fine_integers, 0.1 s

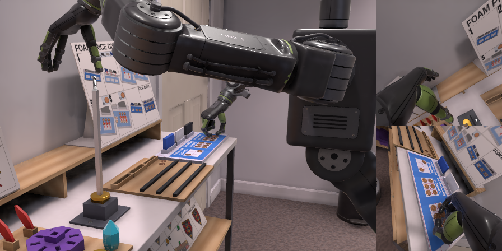R 406 -453 19, -1 -1 -100, 72 69 -1, 6, tips 17 31 107, 18 60 108, 7 44 64, -10 42 58, -22 42 52. L 563 189 325, 0 0 -100, -100 0 0, 96, tips 15 12 123, 21 -106 124, 4 -106 125, -13 -107 122, -28 -104 102. Base. Camera 45 958 395, 30 -93 -22, -95 -31 1
40611,-45326,1851,-12258,-28852,169,575,1740,3139,10705,1822,5995,10849,672,4433,6408,-1044,4153,5797,-2182,4152,5228,56278,18934,32450,22219,-22188,-30,9600,1503,1197,12309,2112,-10564,12424,398,-10617,12530,-1257,-10692,12154,-2817,-10435,10223,0,0,0

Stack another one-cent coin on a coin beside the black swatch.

40686,-45312,1402,-12417,-28850,136,0,1814,3518,10466,1917,5433,10590,674,4441,6410,-1061,4170,5790,-2115,4069,5271,56267,18942,32455,22214,-22182,-32,9600,1503,1195,12310,2112,-10563,12425,398,-10616,12531,-1257,-10692,12153,-2817,-10434,10224,-6,14,2
